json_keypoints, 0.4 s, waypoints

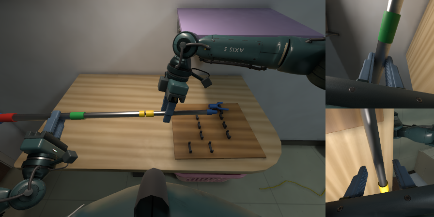R 431 -30 176, -26 27 -93, -97 -7 25, 50. L 429 303 179, 98 1 17, 17 1 -98, 21. Base. Head -3 46. Camera 110 -4 529, 70 -4 -72, -5 -100 0
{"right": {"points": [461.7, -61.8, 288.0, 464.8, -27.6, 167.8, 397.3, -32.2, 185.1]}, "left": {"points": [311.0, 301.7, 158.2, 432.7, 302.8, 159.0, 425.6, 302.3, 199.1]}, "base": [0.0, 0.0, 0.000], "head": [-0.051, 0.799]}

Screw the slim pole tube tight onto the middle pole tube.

{"right": {"points": [414.4, -144.4, 282.4, 465.1, -81.9, 186.8, 396.5, -84.8, 174.0]}, "left": {"points": [310.9, 301.3, 158.4, 430.9, 302.4, 169.2, 427.3, 302.3, 189.3]}, "base": [0.0, -0.1, 0.000]}
